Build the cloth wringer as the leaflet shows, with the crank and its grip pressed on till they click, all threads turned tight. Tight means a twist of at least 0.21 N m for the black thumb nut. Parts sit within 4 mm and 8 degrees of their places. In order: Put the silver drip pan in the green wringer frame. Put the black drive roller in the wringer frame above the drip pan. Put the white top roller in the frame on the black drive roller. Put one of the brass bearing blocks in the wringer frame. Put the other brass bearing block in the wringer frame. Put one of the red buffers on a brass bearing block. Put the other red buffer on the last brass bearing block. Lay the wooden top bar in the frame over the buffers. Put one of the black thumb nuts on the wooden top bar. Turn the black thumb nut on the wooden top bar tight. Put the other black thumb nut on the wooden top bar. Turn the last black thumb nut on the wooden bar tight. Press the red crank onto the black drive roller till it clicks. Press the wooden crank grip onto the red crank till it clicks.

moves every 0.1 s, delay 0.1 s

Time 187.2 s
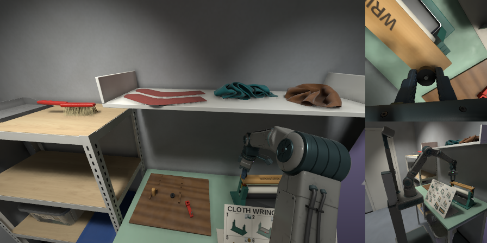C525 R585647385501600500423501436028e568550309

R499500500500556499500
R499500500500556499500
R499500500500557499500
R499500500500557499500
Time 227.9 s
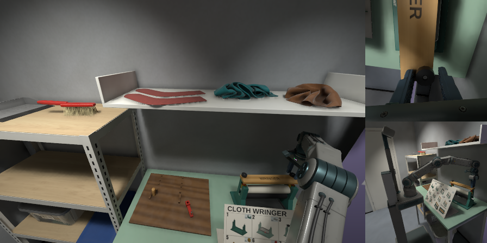C525 R652646385502600501466500594037e599577315

R501501500500440500500
R500500499500440500500
R499499499499439500500
R500500500499439500500
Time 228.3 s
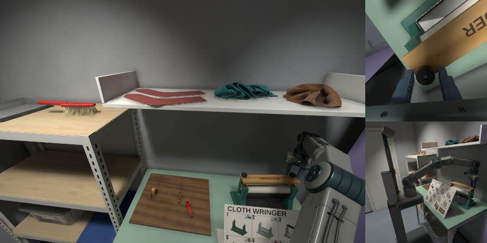C525 R652646385501600501405501532037e603578312

R500501500499440500500
R500500500500440500500
R500500499500439500500
R500500500500439500500e509506493
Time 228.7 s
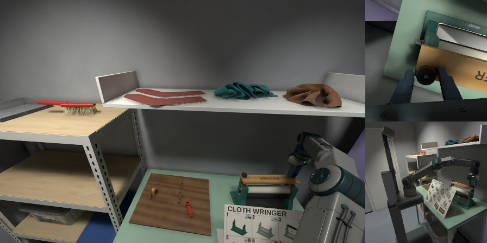C525 R652646385501600501416501446037e605579310

R501500500500440500500
R501500500500440500500
R500500499500439499500
R499500500500439499500
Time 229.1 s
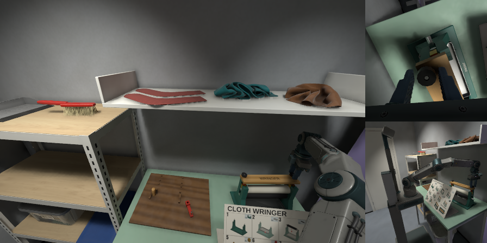C525 R652646385501600501489501401037e608582308

R500499500499440500500
R500500500499443500500
R500501500500450500486e507506496
R500500500500469500500
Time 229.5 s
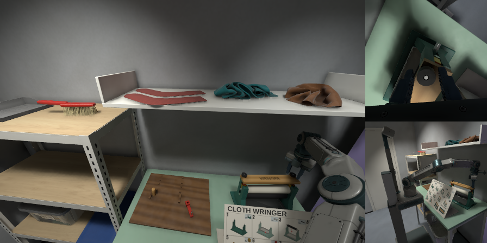C525 R652646385501600501566500425036e611584307

hold
hold
hold
hold
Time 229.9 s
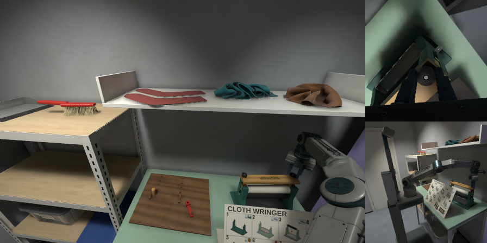C525 R652646385501600500573500432028e611585307

hold
R501500500500521500500
R500500500501543500500
R500500500501555500500
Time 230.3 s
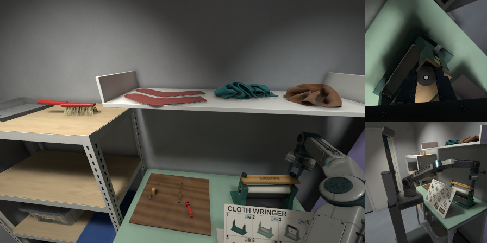C525 R652646385501600501550500413028e610583307

R500500500500559500500
R500499500500561500500
R500499500500561500500e495496503
R500499500500561500500
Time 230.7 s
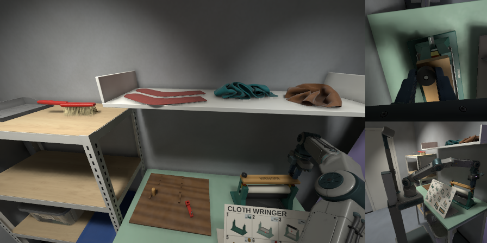C525 R652646385501600501464501407028e608581308

R500499500500561500500
R500499501501560500500
R500499501501560500500
R500499501500561500500
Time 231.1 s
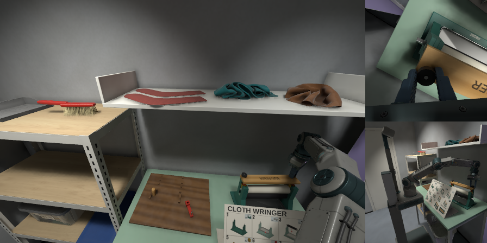C525 R652646385501600501405501469028e605579311

R500499501500561500500
R500499501500561499500
R500499501501561499500e495496504
R500499501501560499500
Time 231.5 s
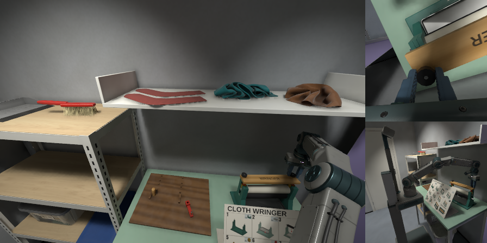C525 R652646385501600500417501555028e602578313

R500499501501560500500
R499499501501561500500
R499499502501561500500
R499499502501560500500
